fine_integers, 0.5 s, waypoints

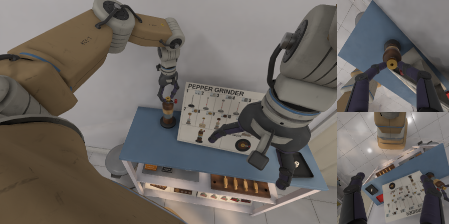R 283 29 406, 0 0 -100, 0 100 0, 126, tips 0 -74 146, 0 74 147. L 483 409 191, 0 0 -100, 98 -21 0, 23, tips 0 18 146, 0 -21 146. Base. Head 41 49. Camera 76 54 716, 49 43 -76, 66 -75 0
28332,2923,40605,-5,-31395,29,12610,0,-7439,14612,0,7363,14674,48272,40885,19145,24450,19682,-19,2253,0,1819,14599,0,-2095,14631,0,0,0,7178,8563

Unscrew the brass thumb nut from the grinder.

28306,2937,40612,-4,-31394,10,12610,0,-7436,14613,0,7360,14675,48246,40953,19140,10026,29730,-9,461,0,840,14148,0,-465,14095,1,-2,0,7181,8562
